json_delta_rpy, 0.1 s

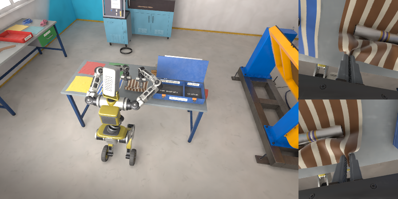R 404 -214 104, -22 0 -97, -2 -100 0, 8. L 407 -45 104, -22 -1 -97, -1 -100 1, 2. Base. Camera -967 -460 1386, 68 7 -73, 13 -99 2

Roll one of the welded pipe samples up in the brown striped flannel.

{"right": {"grip": 0.06}, "left": {"grip": 0.05}}
